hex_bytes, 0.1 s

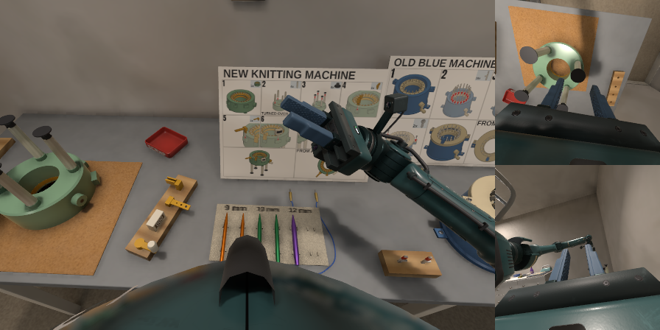R 64 211 283, -86 -51 -1, 0 -1 100, 30. L -593 288 336, -1 100 0, -99 -1 17, 50. Base. Head 0 49. Camera 552, 0 75 66, 100 0 0

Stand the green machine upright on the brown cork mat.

800800800800800800BA98008008008008008008B1800800800800800
